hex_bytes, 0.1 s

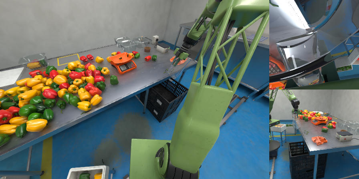R 356 459 729, -30 95 -7, 37 5 -93, 21. Base. Camera 1449, 0 73 68, 100 0 0

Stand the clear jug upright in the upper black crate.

8C986D8D17E38BD7AEFC8800800800
